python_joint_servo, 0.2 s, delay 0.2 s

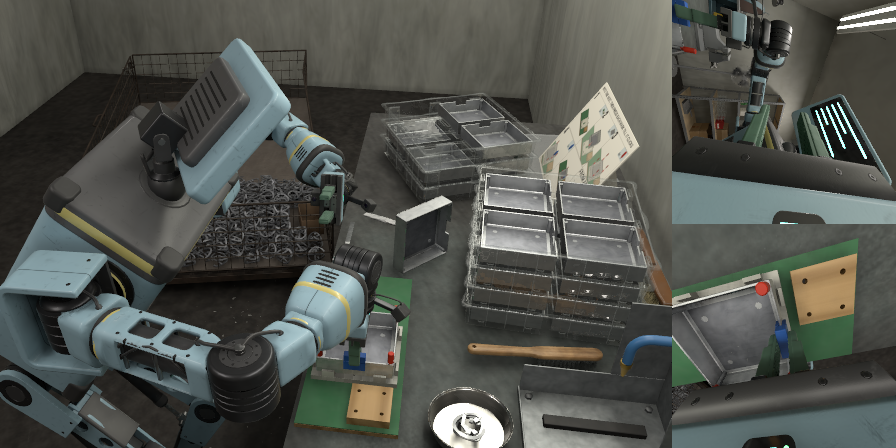R joints 129 22 -91 96 -86 90 -109, 518 -64 77, 0 -1 -100, 5 -100 1, 13. L joints -49 101 68 125 28 52 -36, 408 181 243, 4 -95 31, -3 31 95, 40. Torso joints 274. Base. Camera 662 -1001 989, -16 82 -54, 98 19 0
right.servo_j([2.257, 0.384, -1.590, 1.676, -1.507, 1.578, -1.896])
right.gripper.move(0.013)
left.servo_j([-0.856, 1.755, 1.186, 2.183, 0.494, 0.901, -0.631])
left.gripper.move(0.040)
torso.move(0.274)
base.move(0.000, 0.000, 0.000)

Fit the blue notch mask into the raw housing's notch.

right.servo_j([2.266, 0.382, -1.582, 1.676, -1.495, 1.590, -1.893])
right.gripper.move(0.000)
left.servo_j([-0.855, 1.754, 1.186, 2.184, 0.494, 0.900, -0.630])
